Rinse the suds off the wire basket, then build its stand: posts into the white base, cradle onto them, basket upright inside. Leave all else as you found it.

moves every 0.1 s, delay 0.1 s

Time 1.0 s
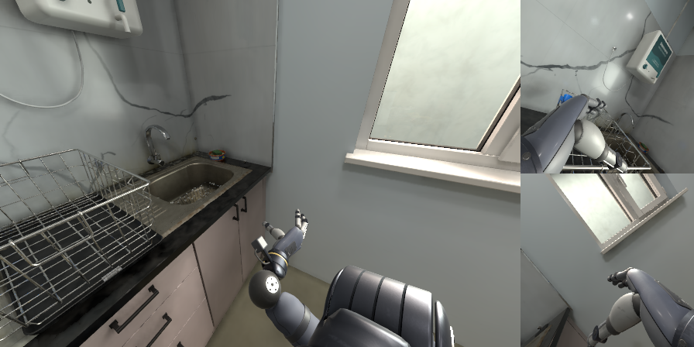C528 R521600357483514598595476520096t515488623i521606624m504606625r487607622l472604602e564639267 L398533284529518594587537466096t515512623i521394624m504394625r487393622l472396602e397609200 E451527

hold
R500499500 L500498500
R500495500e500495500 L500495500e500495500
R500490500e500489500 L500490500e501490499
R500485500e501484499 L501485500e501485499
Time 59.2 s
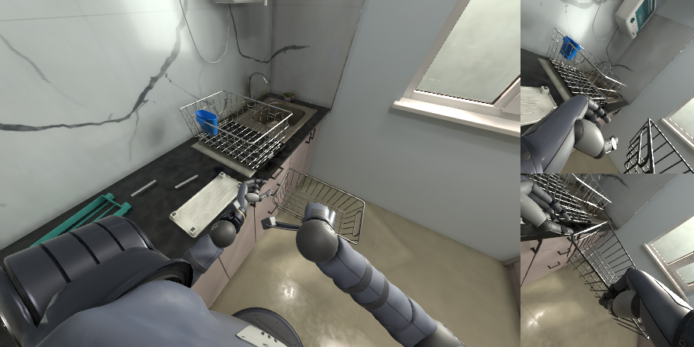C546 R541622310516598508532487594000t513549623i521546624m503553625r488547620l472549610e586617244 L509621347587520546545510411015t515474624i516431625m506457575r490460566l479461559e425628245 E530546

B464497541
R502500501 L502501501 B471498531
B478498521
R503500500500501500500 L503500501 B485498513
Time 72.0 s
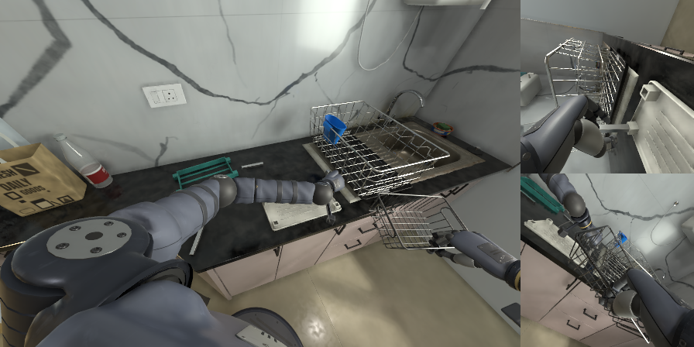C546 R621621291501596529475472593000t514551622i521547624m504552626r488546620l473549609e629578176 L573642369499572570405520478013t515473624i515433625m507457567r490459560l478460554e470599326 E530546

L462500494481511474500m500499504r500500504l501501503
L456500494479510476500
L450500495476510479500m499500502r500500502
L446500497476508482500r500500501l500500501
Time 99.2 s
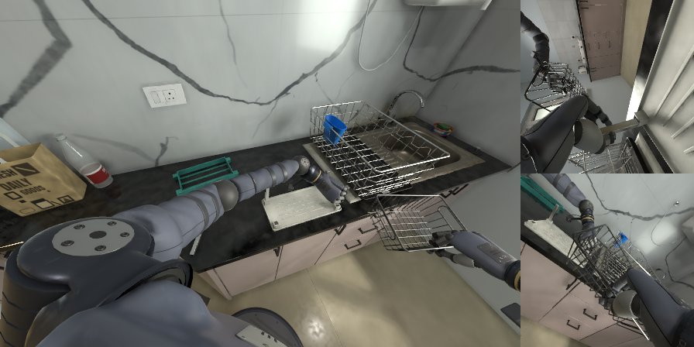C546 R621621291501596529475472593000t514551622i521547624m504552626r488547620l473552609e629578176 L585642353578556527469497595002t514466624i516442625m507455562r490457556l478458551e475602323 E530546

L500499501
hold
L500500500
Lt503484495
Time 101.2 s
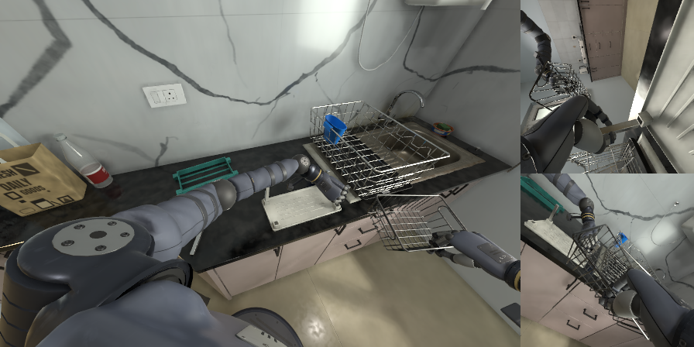C546 R621621291501596529475472593000t514551622i521547624m504552626r488547620l473552609e629578176 L584640352578556527469498595002t515466624i516443625m507455562r490457556l478458551e474602324 E530546

hold
L500500499
L500502497
L500503497
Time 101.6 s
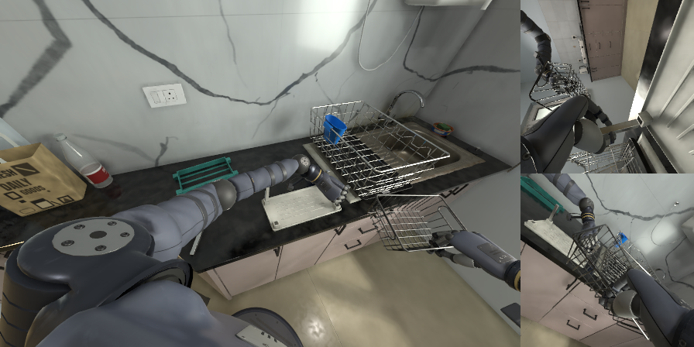C546 R621621291501596529475472593000t514551622i521547624m504552626r488547620l473552609e629578176 L585640352578556527469498595002t515466624i516443625m507455562r490457556l478458551e474602324 E530546

L500503498
L500503500
L500505500
L500505500
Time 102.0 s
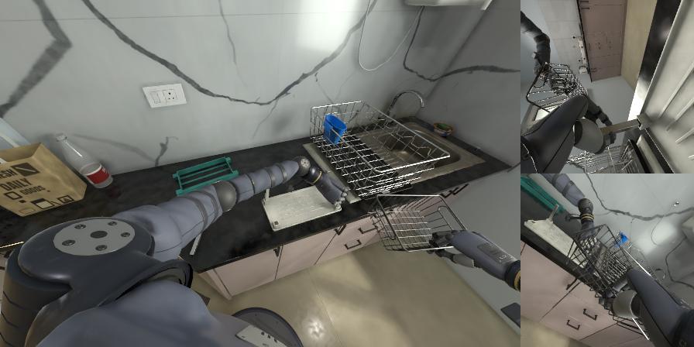C546 R621621291501596529475472593000t514551622i521547624m504552626r488547620l473552609e629578176 L585641351578556527469498595002t515466624i516443625m507455562r490457556l478458551e474603323 E530546

L499505500
L499505500
L500505500499500501500
L500505500t504484495
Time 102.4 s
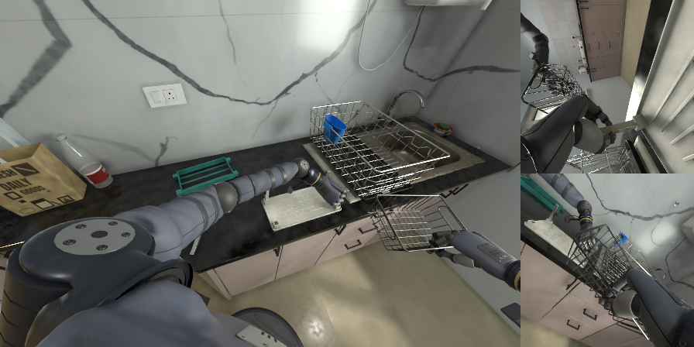C546 R621621291501596529475472593000t514551622i521547624m504552626r488547620l473552609e629578176 L584644351578556527469498595002t515466624i516443625m507455562r490457556l478458551e475603322 E530546

L500506500499500500500
L500506500
L500505501499500500500
L499505501498500500500
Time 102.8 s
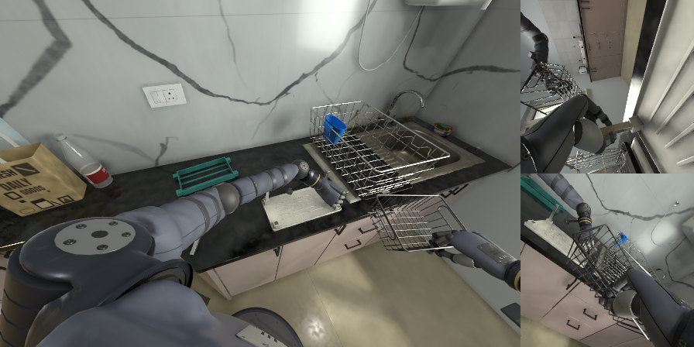C546 R621621291501596529475472593000t514551622i521547624m504552626r488547620l473552609e629578176 L585646351578557526469499595002t515466624i516443625m507455562r490457556l478458551e476604322 E530546

L499504500
L500502499
hold
hold
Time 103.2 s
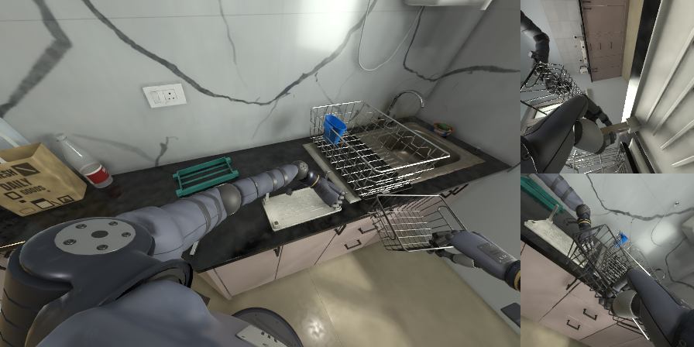C546 R621621291501596529475472593000t514551622i521547624m504552626r488547620l473552609e629578176 L585648352578557525469501595002t515466624i516443625m507455562r490457556l478458551e478604321 E530546

L500502500t501492497i501508497
Lt501500500i500501500
Lt500501500i500499500
L498501499t501502500i500497500
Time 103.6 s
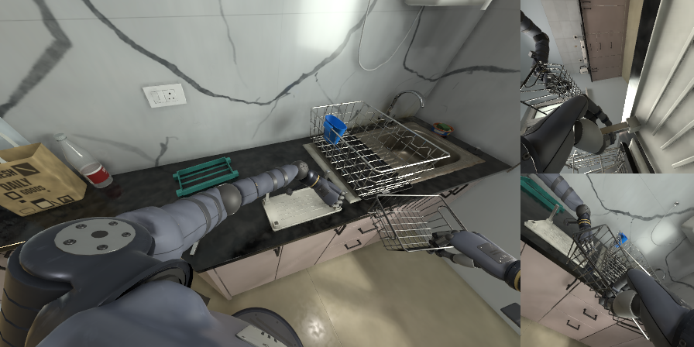C546 R621621291501596529475472593000t514551622i521547624m504552626r488547620l473552609e629578176 L585648352578557525469501595004t515467624i516442625m507455562r490457556l478458551e478604321 E530546

L489494497t501503500i500496500
L478486494499499500500t500506500i499492500m500500502r500501502l500501501
L465486491493498501500t500505500m500503504r500504503l500500503
L456489489486496503500t500503500m500500505r500501505l500501504e454503503
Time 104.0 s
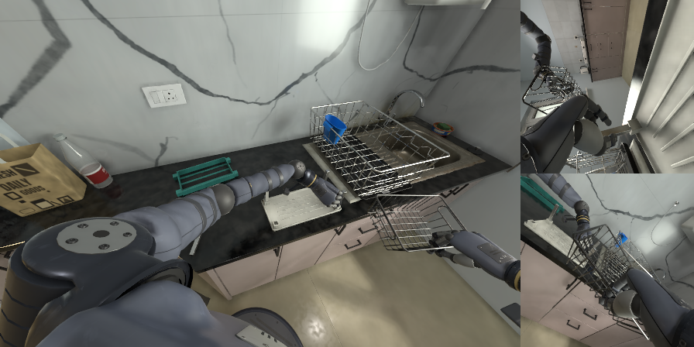C546 R621621291501596529475472593000t514551622i521547624m504552626r488547620l473552609e628578176 L580645350578558525468501595010t515471624i516437625m507455563r490457556l478458551e470605322 E530546

L452494489480495504500m500502505r500501503e453501501
L450498489477494505500m499500507r500499505l501502504
L449499490477493505500
L449499490478494506500m500499504r500499503l501501503
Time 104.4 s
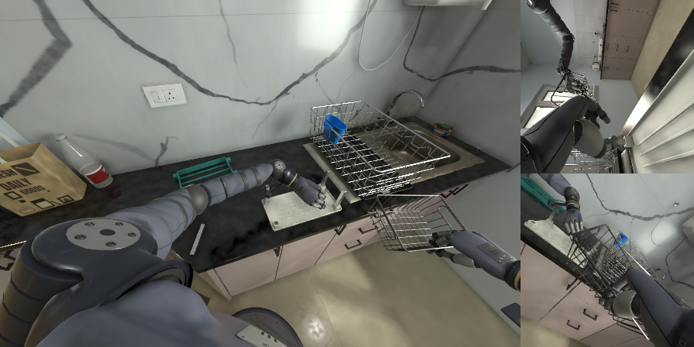C546 R621621291501596529475472593000t514551622i521547624m504552626r488547620l473552609e629578176 L562643346573566516462521590014t515474624i515433625m507457569r490459561l478459555e450606322 E530546

L449499489479494507500r500500502
L450499490480494507500
L450500490481494508500m500500501l500500501e459487492
L450500491483494510500r500501501
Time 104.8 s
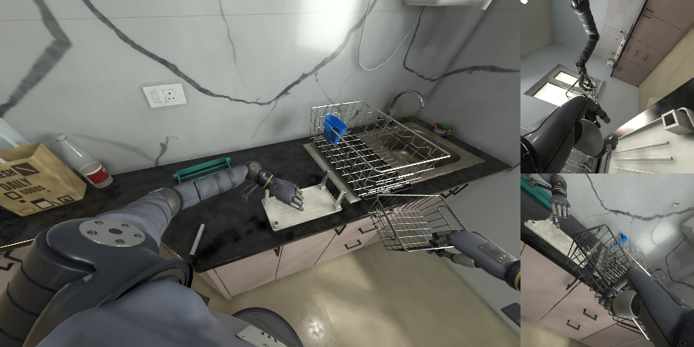C546 R621621291501596529475472593000t514551622i521547624m504552626r488547620l473552609e629578176 L536642340564576498448546572015t515474624i515432625m507457573r490459565l479461559e430605318 E530546

L450500491483494511500
L450500490484495511500
L450500490485495511500
L450501490485495512500
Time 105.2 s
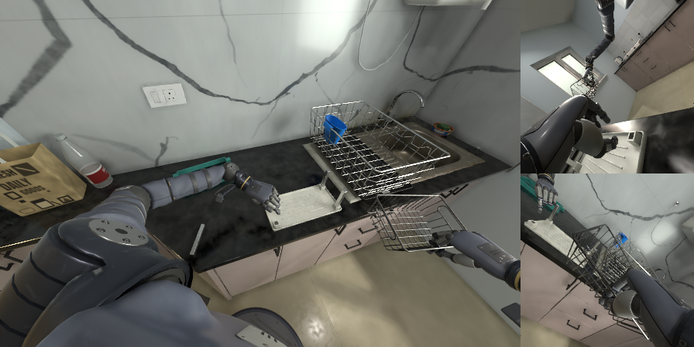C546 R621621291501596529475472593000t514551622i521547624m504552626r488547620l473552609e629578176 L513643335552583483434553554015t515474624i515432625m507457574r490460566l479461560e413597314 E530546

L450501490486495514500
L450501490487495515500e473466494
L450501490488495516500
L451501490488495517500
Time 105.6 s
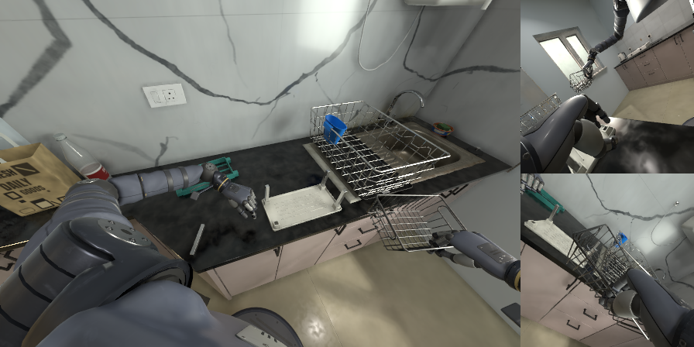C546 R621621291501596529475472593000t514551622i521547624m504552626r488547620l473552609e629578176 L493643331539587470422549538015t515474624i515432625m507457574r490460566l479461560e400584310 E530546

L451501490489494518500
L451501490489494519500
L451501490490495520500
L451502490491495520500
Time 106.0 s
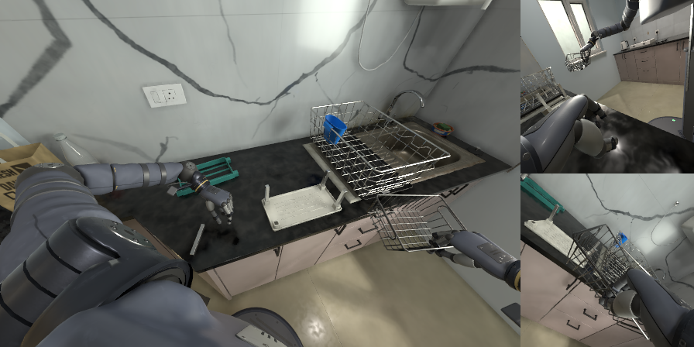C546 R621621291501596529475472593000t514551622i521547624m504552626r488547620l473552609e629578176 L467644325516588455407528521015t515474624i515432625m507457574r490460566l479461560e392569306 E530546

L454505489491495519500
L461510490492496517500
L476519492496498511500
L492523495
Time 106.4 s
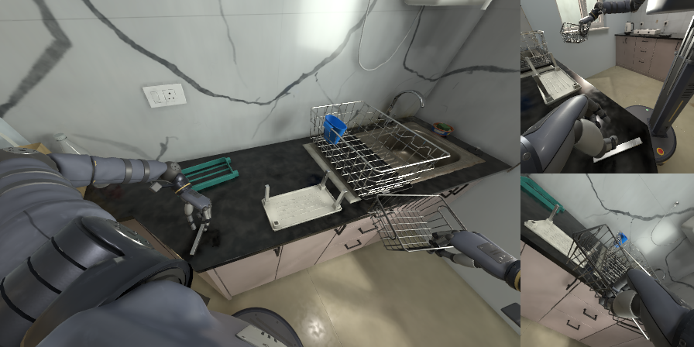C546 R621621291501596529475472593000t514551622i521547624m504552626r488547620l473552609e629578176 L447646320495583444401503512015t515474624i515432625m507457574r490460566l479461560e389559305 E530546

L499516497
L500506499500500500500
hold
L500499500
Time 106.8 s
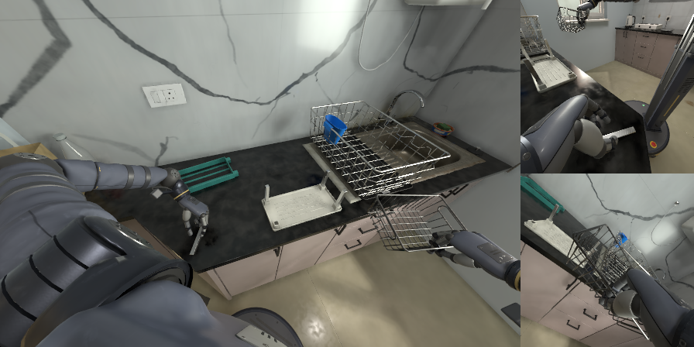C546 R621621291501596529475472593000t514551622i521547624m504552626r488547620l473552609e629578176 L444653318493582443401499511015t515474624i515432625m507457574r490460566l479461560e389562304 E530546

hold
hold
L499509500
L499517500500501500500t500496500i500504500
